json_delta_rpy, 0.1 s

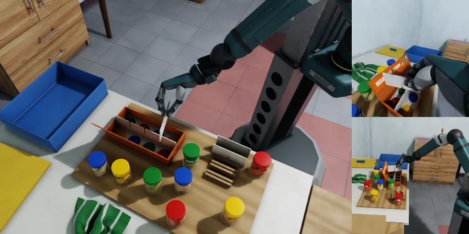R -62 -686 963, 35 -51 -78, -77 -64 7, 0, tips 15 40 124, 22 52 125, 4 54 124. Base. Camera 415 -938 1632, -53 32 -79, 51 86 0

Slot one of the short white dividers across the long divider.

{"base": {"forward": 20.1, "left": -0.2, "turn_left": -1.5}}
